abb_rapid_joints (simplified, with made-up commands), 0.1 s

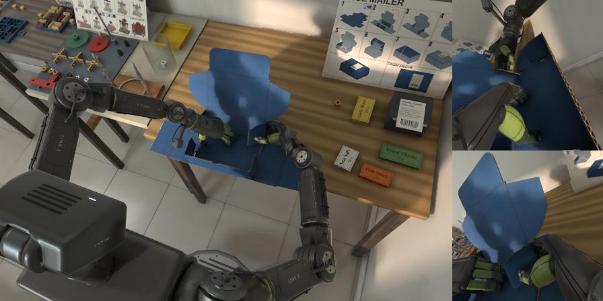R joints 35 31 -35 75 93 -42 24, 582 -96 928, -8 91 -40, 99 4 -13, 33, tips 16 27 123, 21 78 125, 4 73 125, -12 70 121, -28 71 109. L joints 105 19 -141 86 -28 14 125, 516 46 898, 4 2 -100, -32 95 0, 70, tips 15 -5 125, 21 -89 126, 4 -89 125, -13 -89 121, -28 -91 109. Torso joints 468. Base. Camera 50 -325 1866, 40 29 -87, 37 -92 -14
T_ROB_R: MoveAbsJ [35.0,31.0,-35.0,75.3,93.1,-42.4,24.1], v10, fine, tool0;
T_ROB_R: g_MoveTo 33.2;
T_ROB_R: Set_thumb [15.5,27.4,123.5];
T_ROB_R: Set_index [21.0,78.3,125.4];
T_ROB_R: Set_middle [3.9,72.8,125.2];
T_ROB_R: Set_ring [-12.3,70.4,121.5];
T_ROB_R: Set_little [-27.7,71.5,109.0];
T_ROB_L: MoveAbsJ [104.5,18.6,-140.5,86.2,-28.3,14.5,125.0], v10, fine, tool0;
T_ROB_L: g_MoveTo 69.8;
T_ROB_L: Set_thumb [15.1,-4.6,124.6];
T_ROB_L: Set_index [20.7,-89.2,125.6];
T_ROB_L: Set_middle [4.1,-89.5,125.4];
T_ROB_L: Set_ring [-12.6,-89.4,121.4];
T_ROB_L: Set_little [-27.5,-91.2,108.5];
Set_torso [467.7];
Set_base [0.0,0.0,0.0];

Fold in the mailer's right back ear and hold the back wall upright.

T_ROB_R: MoveAbsJ [34.7,30.5,-34.7,75.0,93.3,-42.0,22.9], v30, fine, tool0;
T_ROB_R: g_MoveTo 0.0;
T_ROB_R: Set_thumb [18.2,54.6,113.8];
T_ROB_R: Set_index [20.1,59.9,122.4];
T_ROB_R: Set_middle [3.9,63.1,122.2];
T_ROB_R: Set_ring [-12.3,67.8,121.0];
T_ROB_R: Set_little [-27.7,72.6,108.9];
T_ROB_L: MoveAbsJ [104.3,16.6,-142.3,85.2,-28.1,14.5,126.2], v80, fine, tool0;
T_ROB_L: g_MoveTo 72.8;
T_ROB_L: Set_thumb [14.8,-4.4,124.3];
T_ROB_L: Set_index [20.2,-96.0,124.5];
T_ROB_L: Set_middle [3.8,-89.2,125.6];
T_ROB_L: Set_ring [-12.6,-89.1,121.4];
T_ROB_L: Set_little [-27.1,-90.9,108.3];
Set_base [0.0,-0.1,0.0];
